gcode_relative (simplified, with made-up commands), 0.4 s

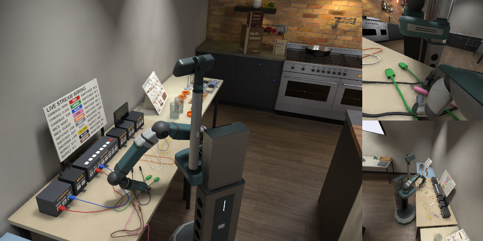R 86 425 851, 44 -29 -85, -55 -83 0, 14, tips 17 26 106, 17 67 108, 6 43 74. Base. Camera -1191 831 2043, 78 -40 -48, -44 -90 3

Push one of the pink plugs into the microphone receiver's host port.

G91 G1 X-0.3 Y0.2 Z-0.3 A0.0 B0.0 C0.0 S7.5
M100 (thumb) 1.0 5.1 0.0
M100 (index) 0.9 -5.8 0.3
